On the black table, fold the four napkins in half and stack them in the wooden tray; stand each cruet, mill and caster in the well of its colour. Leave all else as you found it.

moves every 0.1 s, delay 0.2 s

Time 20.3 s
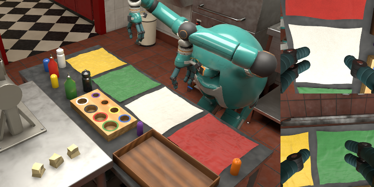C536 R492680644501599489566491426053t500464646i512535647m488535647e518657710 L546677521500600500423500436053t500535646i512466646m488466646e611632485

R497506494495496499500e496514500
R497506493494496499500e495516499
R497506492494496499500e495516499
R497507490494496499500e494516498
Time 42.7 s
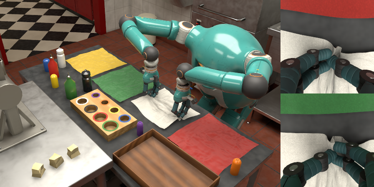C536 R514722563500600500577500564000t500506641i512515644m488512646e483654631 L549723526500600500423500437000t500508644i512499644m488499645e606651479

R500490501 L501490500
R500490501 L501490500
R500490501 L500491499
R500492500 L500492499
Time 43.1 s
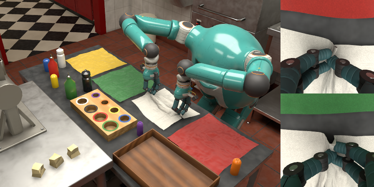C536 R514718564500600500577500564000t500505641i512515644m488512646e483653632 L549719526500600500423500437000t500508644i512499644m488499645e607649479

R500494500 L500493500
R500496501
hold
hold
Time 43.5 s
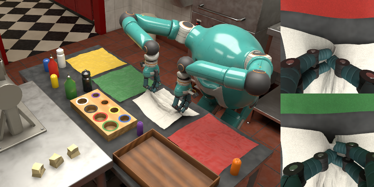C536 R514715564500600500577500564000t500505641i512515644m488512646e484651632 L549716526500600500423500437000t500508644i512499644m488499645e607648479

R500496500 L500496499
R500492500 L500491499
R499486500 L500486499
R499483500 L500483499
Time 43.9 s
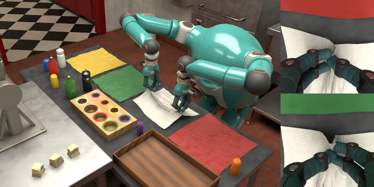C536 R514713564500600500577500564000t500505641i512515644m488512646e484651632 L549714525500600500423500437000t500508644i512499644m488499645e607648479

R498480500e504488500 L500480498
R499480500 L500480498
R499481500 L500481499
R498481500 L500481499
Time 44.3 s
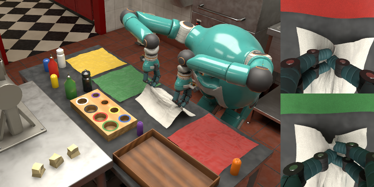C536 R514706564500600500577500564000t500505641i512515644m488512646e485647633 L549707525500600500423500436000t500508644i512499644m488499646e609645480

R498480500 L500480498e504489503
R499481500 L500480498e503488504
R499481500 L500481499
R498481500 L499481498
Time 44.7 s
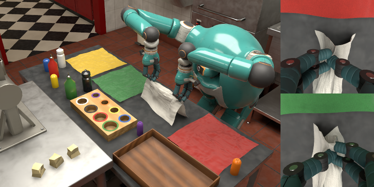C536 R513697564501600500577500564000t500505641i512515644m488512646e486644634 L549698525500600500423500437000t500508644i512499644m488499646e610641481

R498481500 L500481498
R499481500 L500480498
R499481500 L500480498
R499481500 L500481498
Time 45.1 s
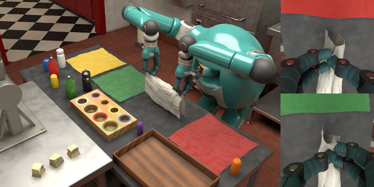C536 R513689563501600500577500564000t500505641i512515644m488512646e487640634 L548690524500600500423500437000t500508644i512499644m488499646e610637482

R498485501 L500485499
R498489501 L500490499
L500495499
L501498499
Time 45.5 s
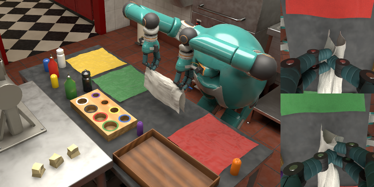C536 R513682563501600500577500564000t500505641i512515644m488512646e488638633 L548683524500600500423500437000t500508644i512499644m488499646e611634483

hold
hold
hold
hold
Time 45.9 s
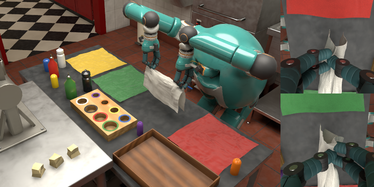C536 R513681563501600500577500564000t500505641i512515644m488512646e489637633 L548682524500600500423500437000t500508644i512499644m488499646e611634484

B501503500
B502508501
B503513502
R500500499 B504517502
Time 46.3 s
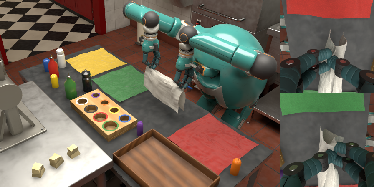C536 R513681563501600499577500564000t500505641i512515644m488512646e489637633 L548682523500600500423500437000t500508644i512499644m488499646e611634483

R500500500 B505522503
B506526503
B507529504
B507532504
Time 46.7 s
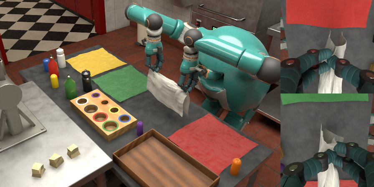C536 R517681554501600500576500565000t500505641i512515644m488512646e492637625 L553682515500600500423500436000t500508644i512499644m488499646e615634477

B508534504
B508536504
B508537505
B509538505
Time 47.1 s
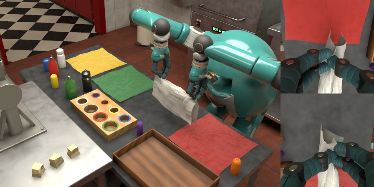C536 R524681540501600500576500565000t500505641i512515644m488512646e498637611 L560682502500600500424500435000t500508644i512499644m488499646e623634464

B509538505
B509537505
B508535505
B507533504
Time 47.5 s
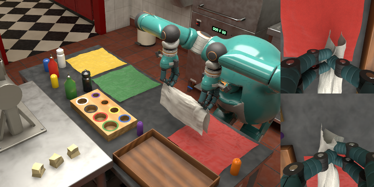C536 R533681524501600500575500567000t500505641i512515644m488512646e505637595 L570682486500600500425500434000t500508644i512499644m488499646e632634449

B507530504
B506527503
B506524503
B505520502
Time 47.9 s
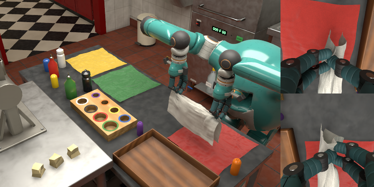C536 R541681510501600500574500568000t500505641i512515644m488512646e512637580 L578682472500600500426500433000t500508644i512499644m488499646e641634436

B504515502
B502511502
B501506501
hold
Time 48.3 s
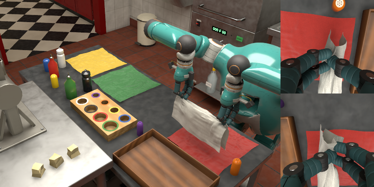C536 R545681502501600500573500568000t500505641i512515644m488512646e516637571 L582682464500600500426500432000t500508644i512499644m488499646e646634428

hold
hold
hold
hold
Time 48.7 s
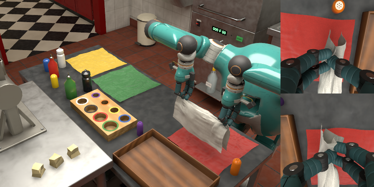C536 R545681501501600500573500568000t500505641i512515644m488512646e517637569 L583682464500600500426500432000t500508644i512499644m488499646e647634427

R500500500500500500500 L500500500500500500500
hold
hold
hold
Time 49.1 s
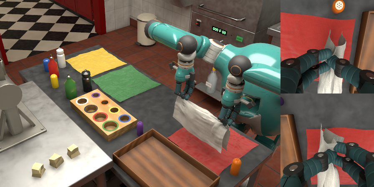C536 R545680501501600500573500568000t500505641i512515644m488512646e517637570 L583682464500600500426500433000t500508644i512499644m488499646e647634427

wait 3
R497498496 L498498496
R494495491500500501500 L495494491499500501500
R490491486499500502500 L492490486
R488489482499500502500 L490488482499500501500
R486489480499500502500 L488488480498499501500
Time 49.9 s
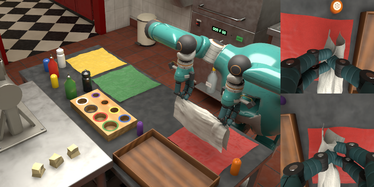C536 R544679499501600499573500568000t500505641i512515644m488512646e518637568 L582680462499600500426500433000t500508644i512499644m488499646e647634427

R486491480499500502500 L487490480498499502500
R485493481499500502500 L488493480498500502500
R485494480499501502500 L488496479498500502500
R485497480499501503500 L487498479
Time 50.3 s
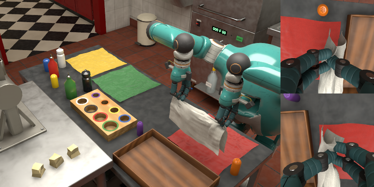C536 R539675491499600498573502568000t500505641i512515644m488512646e520636562 L577675455497600498427497432000t500508644i512499644m488499646e646633428

R484499481498500503500 L485500479498500502500
R482501482498500503500 L483501481497500502500
R480501482498500503500 L482501482
R479501483 L481501482498499502500
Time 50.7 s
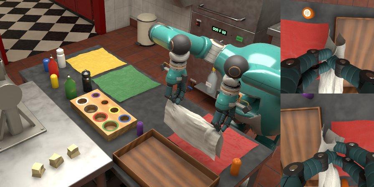C536 R533673483496600496573506568000t500506641i512515644m488512646e522636556 L571674446495600496426494433000t500508644i512499644m488499646e644634428

R479501483498500502500 L480501482498499502500
R478501483498500503500 L480501483498500502500
R478501484498500503500 L480501484497500502500
R479501484498500503500 L480501483497500502500
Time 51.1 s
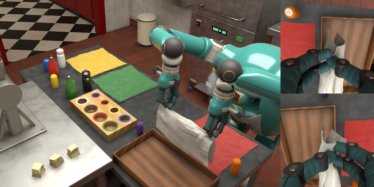C536 R525673475494600493573509568000t500506641i512515644m488512646e523637551 L563674439493600494427490432000t500508644i512499644m488499646e639635429

R480501484498500503500 L481502483498500502500e490501506
R480504484498501503500 L482504484498500503500e490501505
R481507484498501503500 L483506484497500503500
R482510484498500503500 L483511484497500503500
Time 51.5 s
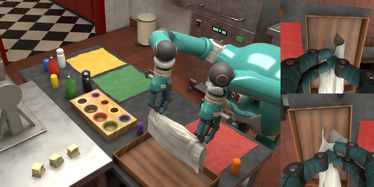C536 R517673468490599491572514568000t500506641i512515644m488512646e526638545 L555674432490599491427487433000t500508644i512499644m488499646e633636432

R482512485498500503500 L483513484497499503500
R482515485498500503500 L483515484
R482516485497500503500 L484516484497500502500
R482516485497500503500 L484516485497500503500
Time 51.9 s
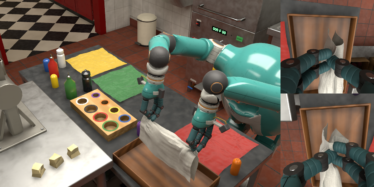C536 R509677462487598488572518567000t500506641i512515644m488512646e528640540 L548678426486598488428481433000t500508644i512499644m488499646e629638433

R482517485498500503500 L484516485497500503500
R482516485498500503500 L484516485498500502500
R483515485498500503500 L484515484498500502500
R483514485 L484515485498499502500
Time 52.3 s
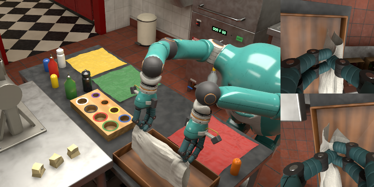C536 R502683455484597484572522566000t500506641i512515644m488512646e530644535 L541684419483597485428477434000t500508644i512499644m488498646e624642435

R483514486499500502500 L485515485498499502500
R486511488499500502500 L488512487
R490508492499500502500 L491509491
R495504496499501502500 L495505495
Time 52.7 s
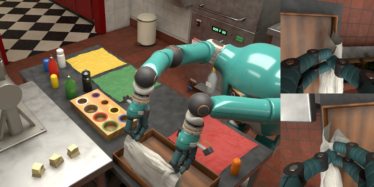C536 R496689449482597483571525566000t500506641i512515644m488512646e536649526 L534690413480597483429474434000t500508644i512499644m488498646e618647437

hold
hold
L501501499499500500500
hold
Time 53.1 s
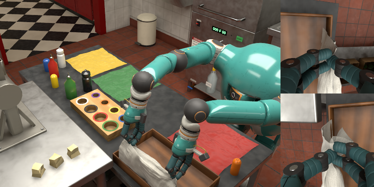C536 R493691447480596481571528565000t500506641i512515644m488512646e539651522 L532692411480596482429473435000t500508644i512499644m488498646e615649439

hold
R501502503 L502502502
R504505505 L504504504
R506507508501500499500 L507506506
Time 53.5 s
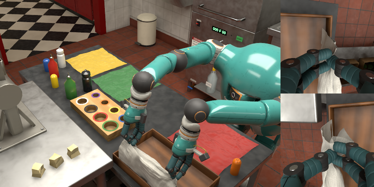C536 R493691446480596481571528565000t500506641i512515644m488512646e539651522 L532693411480596481429473435000t500508644i512499644m488498646e616649439

R509509509 L509508507501500499500
R510509510501500499500 L511509508
R510510510501500499500 L511510508
R510510510501500498500 L510510508501500499500
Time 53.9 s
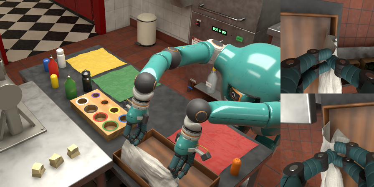C536 R496694449480596482571527565000t500506641i512515644m488512646e532651529 L534695413480596482429473435000t500508644i512499644m488498646e619649436

R509511510 L510511507
R509511509501500499500 L509511508501500499500
R509511509502500499500 L509511508501500499500
R509511509502500498500e495499508 L510511508501500498500
